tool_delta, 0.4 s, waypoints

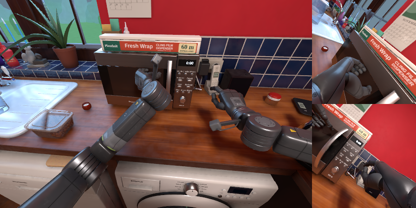R 248 328 438, -1 71 71, -1 -71 71, 0, tips 33 78 94, 29 109 121, 5 40 64, -10 38 59, -22 37 54. L -17 243 551, 39 19 90, 92 0 -40, 46, tips 15 -16 124, 21 -77 125, 4 -77 125, -13 -78 122, -28 -80 109. Base. Head 0 34. Camera 1389, 0 60 80, 100 0 0

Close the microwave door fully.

R501499498500500499501t499501500i500502499m500500500r500500500l500500501 L502501512502502500499t500500500i500500500m500500500r500500500l500500500 B500500500 E499500
